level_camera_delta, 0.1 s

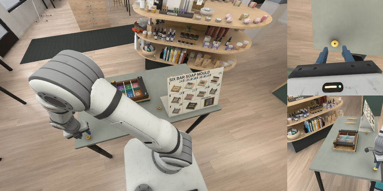R -362 674 201, 0 100 0, 89 0 46, 44. Base. Camera 1563, 0 80 60, 100 0 0

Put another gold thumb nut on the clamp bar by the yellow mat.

R500503500500500500500 B500500500
